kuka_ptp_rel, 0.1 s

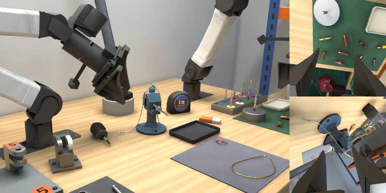R joints 77 -58 154 33 109 45, 133 -95 103, 48 65 -59, -52 75 40, 56. L joints 0 26 73 82 89 -2, 398 297 120, -2 -2 -100, 4 100 -2, 75. Camera 756 -639 335, -68 68 -28, 70 71 2

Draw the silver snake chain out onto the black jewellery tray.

R: PTP_REL {A1 1.69, A2 0.22, A3 0.25, A4 -0.21, A5 1.38, A6 0.98}
